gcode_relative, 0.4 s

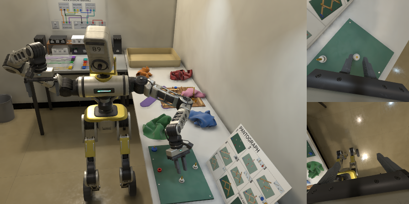R 330 -269 422, 0 0 -100, 0 -100 0, 110. L 562 367 83, 42 19 -89, 41 -91 0, 30. Base. Camera 1413 27 999, -84 17 -51, 17 98 5

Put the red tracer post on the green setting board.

T2 G91 G1 X-47.3 Y7.4 Z54.1 A-3.4 B6.3 C3.4 S17.7
